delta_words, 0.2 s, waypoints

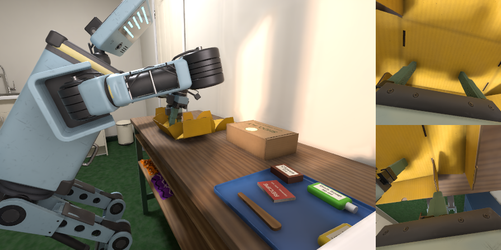R -75 203 814, -28 96 -3, 45 10 -89, 0. L -77 282 975, 1 100 1, 44 0 -90, 105. Base. Camera 297, -1 26 96, 100 3 0

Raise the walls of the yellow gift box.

R right 18 up 15 away 5 tipaway 0 L left 1 down 13 tipaway 1 tipleft 1 open 1 B500500500
